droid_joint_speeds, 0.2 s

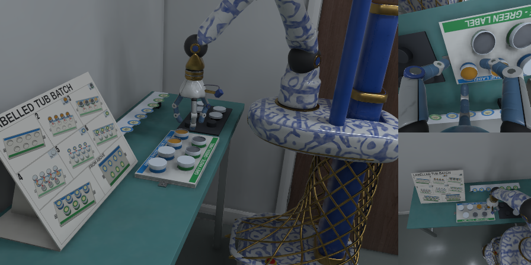R joints -55 30 -31 118 25 38 -39, 411 197 75, 1 1 -100, 68 73 1, 65, tips 0 -41 147, 35 20 146, -35 20 146. Torso joints 500. Base. Camera 192 1422 578, 14 -91 -40, -98 -18 6

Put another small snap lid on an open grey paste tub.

[0.26, -0.26, -0.14, 0.52, 0.09, -0.23, 0.04, 0.54, 0.000, 0.000, 0.000, 0.000, 0.000, 0.000, 0.000, 0.000, 0.000, 0.000, 0.000, 0.000, 0.00]
